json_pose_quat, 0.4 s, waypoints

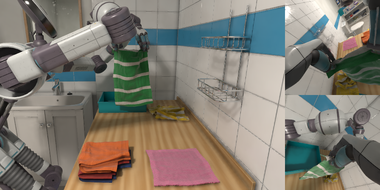R 557 257 494, 24 8 -97, 64 73 22, 1, tips 21 42 154, 33 62 155, 6 66 156. L 736 238 484, 17 -16 -97, -24 95 -20, 3, tips 21 -46 153, 29 -72 153, 6 -67 156. Base. Camera 415 -1132 543, 22 94 -26, 98 -22 1
{"right": {"position": [0.557, 0.257, 0.494], "rotation": [0.096, 0.355, 0.926, 0.082], "gripper": 0.001, "thumb": [0.021, 0.042, 0.154], "index": [0.033, 0.062, 0.155], "middle": [0.006, 0.066, 0.156]}, "left": {"position": [0.736, 0.238, 0.484], "rotation": [0.075, -0.131, 0.984, -0.090], "gripper": 0.003, "thumb": [0.021, -0.046, 0.153], "index": [0.029, -0.072, 0.153], "middle": [0.006, -0.067, 0.156]}, "base": [0.000, 0.000, 0.000]}

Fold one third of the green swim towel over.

{"right": {"position": [0.554, 0.271, 0.482], "rotation": [0.081, 0.364, 0.925, 0.078], "gripper": 0.000, "thumb": [0.025, 0.072, 0.142], "index": [0.028, 0.044, 0.146], "middle": [0.007, 0.055, 0.150]}, "left": {"position": [0.734, 0.253, 0.467], "rotation": [0.061, -0.131, 0.986, -0.085], "gripper": 0.000, "thumb": [0.024, -0.073, 0.143], "index": [0.029, -0.060, 0.149], "middle": [0.007, -0.055, 0.150]}}
